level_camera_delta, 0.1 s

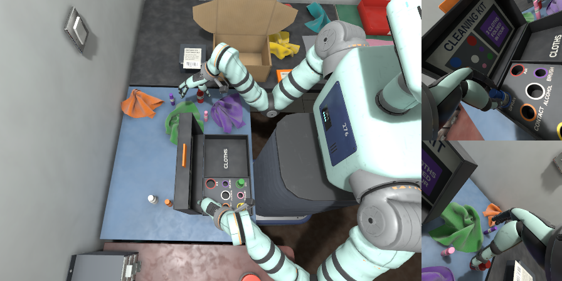R -44 718 484, 0 100 0, -100 0 -1, 81, tips 13 -10 103, 18 89 104, 3 90 105. L 14 795 94, 3 100 8, 87 2 -50, 19, tips 13 -23 105, 18 -55 105, 3 -54 105. Base. Camera 870, 2 92 39, 100 -2 0

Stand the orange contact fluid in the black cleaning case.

R500500500500500500500 L500500500500500500518t500509499i500491500m500491500
